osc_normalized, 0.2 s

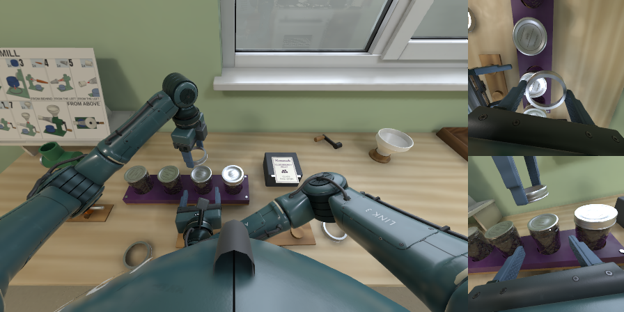R 397 100 88, 95 11 -31, 12 -99 0, 84. L 489 120 165, 1 0 -100, 97 -23 1, 71. Base. Head 0 47. Camera 109 0 564, 68 0 -73, 0 -100 0

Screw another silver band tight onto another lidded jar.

[0.006, 0.002, -0.045, -0.004, -0.017, -0.006, -0.52, -0.126, -0.066, -0.026, 0.000, -0.010, 0.177, -0.12, 0.000, 0.000, 0.000, 0.000, 0.000]
